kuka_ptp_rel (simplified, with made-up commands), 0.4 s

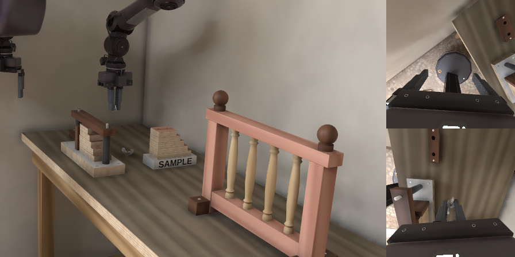R joints 84 44 -110 104 -67 -11 -94, 428 -192 152, 1 0 -100, 88 -47 1, 16. L joints -32 2 -12 136 -18 -105 42, 271 144 179, 0 -1 -100, 24 -97 0, 110. Torso joints 859. Base. Camera -1164 -1055 540, 91 33 -24, 35 -93 7

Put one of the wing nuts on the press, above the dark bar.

R: PTP_REL {A1 7.04, A2 -4.98, A3 -0.87, A4 17.21, A5 -4.54, A6 0.31, A7 21.15}
R: GRIP(0.0)
L: PTP_REL {A1 0.09, A2 -0.08, A3 -0.01, A4 0.04, A5 -0.01, A6 -0.17, A7 -0.03}
